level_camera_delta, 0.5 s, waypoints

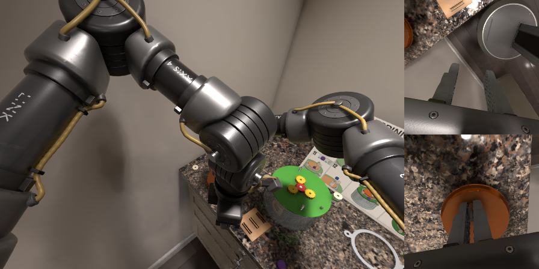R 91 633 404, 0 100 0, -76 0 -65, 7. L 58 466 202, 0 100 0, -16 0 -99, 36. Base. Camera 678, 0 69 72, 100 0 0

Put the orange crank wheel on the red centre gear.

R608368468500474500493 L500500500 B500500500
